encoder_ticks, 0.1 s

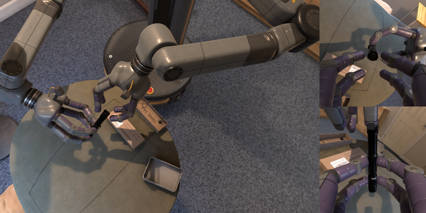R joints 50 -11 -34 51 85 -80 -18, 647 293 101, -31 88 -37, 74 46 48, 11, tips 22 -15 175, 22 15 175, -22 16 175, -22 -18 175. L joints -28 77 27 127 -112 60 -34, 571 301 166, 59 -14 -79, 28 -88 37, 31, tips 22 25 176, 22 -25 175, -22 -25 176, -22 25 176. Torso joints 537. Camera 731 563 894, -35 -19 -92, -67 74 10
2613,1920,1660,2633,3014,1139,1848,11,22,-15,175,22,15,175,-22,16,175,-22,-18,175,1730,2918,2354,3488,774,2728,1664,31,22,25,176,22,-25,175,-22,-25,176,-22,25,176,537

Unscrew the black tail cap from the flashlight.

2613,1921,1660,2634,3014,1139,1848,0,22,8,164,22,-20,154,-22,-22,153,-22,16,157,1697,2912,2385,3485,774,2724,1398,31,22,25,176,22,-25,175,-22,-25,176,-22,24,175,537
